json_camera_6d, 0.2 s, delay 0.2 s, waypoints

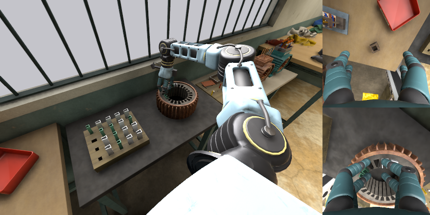R 23 -105 746, -5 74 67, 45 -58 68, 22, tips 19 -20 131, 19 19 131, -19 20 131, -19 -20 131. L -539 211 219, 0 69 72, 66 -55 52, 112, tips 19 66 131, 19 -66 131, -19 -66 131, -19 66 131. Base. Head -49 46. Camera 592, 0 -69 -72
{"right": {"position": [0.023, -0.105, 0.746], "rotation": [-0.894, -0.329, 0.305, 0.446, -0.581, 0.681], "gripper": 0.022, "thumb": [0.019, -0.020, 0.131], "index": [0.019, 0.019, 0.131], "middle": [-0.019, 0.020, 0.131], "ring": [-0.019, -0.020, 0.131]}, "left": {"position": [-0.539, 0.211, 0.219], "rotation": [-0.754, -0.475, 0.454, 0.657, -0.545, 0.521], "gripper": 0.112, "thumb": [0.019, 0.066, 0.131], "index": [0.019, -0.066, 0.131], "middle": [-0.019, -0.066, 0.131], "ring": [-0.019, 0.066, 0.131]}, "base": [0.000, 0.000, 0.000], "head": [-0.853, 0.808]}

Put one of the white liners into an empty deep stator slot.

{"right": {"position": [0.008, -0.116, 0.716], "rotation": [-0.816, -0.408, 0.410, 0.577, -0.531, 0.620], "gripper": 0.025, "thumb": [0.019, -0.020, 0.130], "index": [0.019, 0.020, 0.132], "middle": [-0.019, 0.020, 0.131], "ring": [-0.019, -0.020, 0.131]}, "left": {"position": [-0.539, 0.211, 0.219], "rotation": [-0.754, -0.475, 0.454, 0.657, -0.545, 0.521], "gripper": 0.112, "thumb": [0.019, 0.066, 0.131], "index": [0.019, -0.066, 0.131], "middle": [-0.019, -0.066, 0.131], "ring": [-0.019, 0.066, 0.131]}, "base": [0.000, 0.000, 0.000], "head": [-0.851, 0.807]}
